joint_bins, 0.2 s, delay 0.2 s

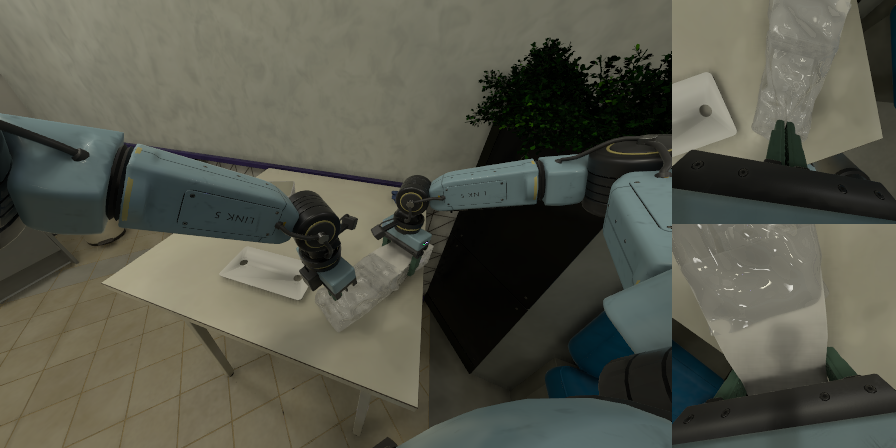R joints 102 66 -122 105 -91 68 -65, 412 -378 27, 1 0 -100, 98 22 1, 78. L joints 111 -13 -119 87 -67 48 12, 361 -162 82, 4 -20 -98, -97 -22 1, 2. Torso joints 181. Camera 99 -38 477, 72 -35 -60, -44 -90 0

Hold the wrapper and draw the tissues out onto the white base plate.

135 131 135 118 136 142 118 180 127 128 127 128 127 127 128 6 130
